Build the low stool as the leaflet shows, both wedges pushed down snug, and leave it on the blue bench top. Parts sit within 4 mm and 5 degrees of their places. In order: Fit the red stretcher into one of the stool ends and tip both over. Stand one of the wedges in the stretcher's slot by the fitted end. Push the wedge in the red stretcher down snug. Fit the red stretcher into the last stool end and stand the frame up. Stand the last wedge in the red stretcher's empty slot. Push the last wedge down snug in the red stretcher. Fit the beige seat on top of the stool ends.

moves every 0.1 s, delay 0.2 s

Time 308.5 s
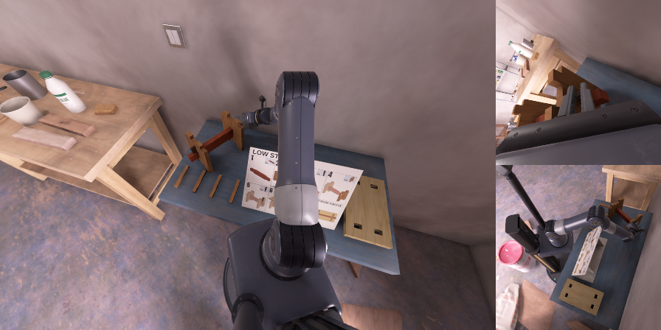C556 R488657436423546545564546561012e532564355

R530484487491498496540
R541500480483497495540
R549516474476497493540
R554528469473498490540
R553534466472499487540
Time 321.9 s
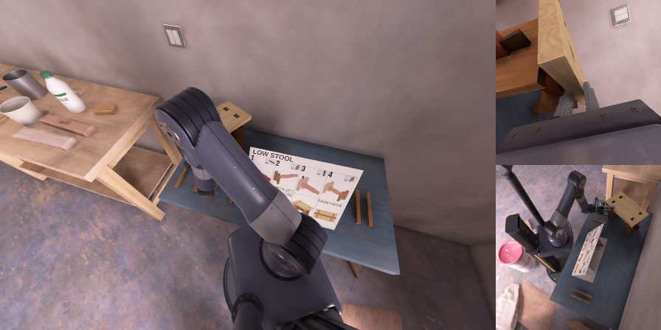C556 R464644386495503600496400503022e474558321

R501502499506499503500
R502502499506500503500
R501502499505500503500
R501502499505500502500
R502502500
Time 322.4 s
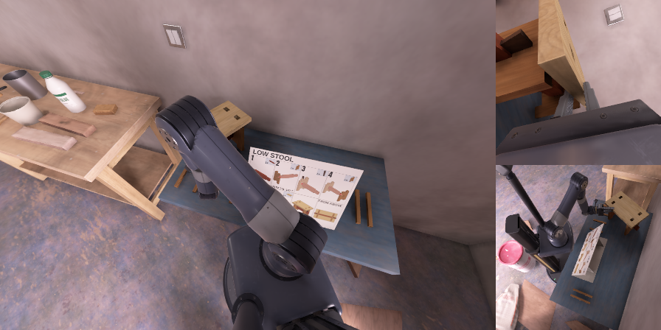C556 R464647385495497600500400497022e470564323

R502503500
R501503500
R501502499
R501502499503500500500
R501502499
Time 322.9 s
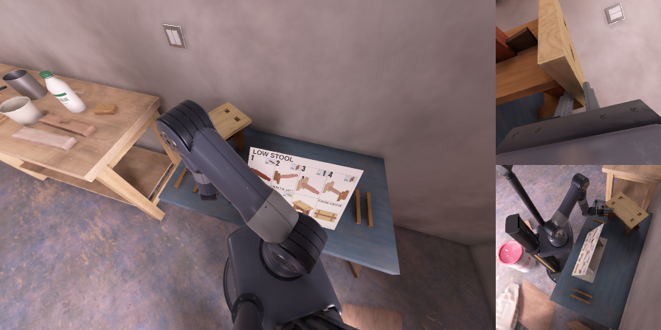C556 R464650386495497600501400497022e469566324

hold
hold
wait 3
R503497499
hold
hold
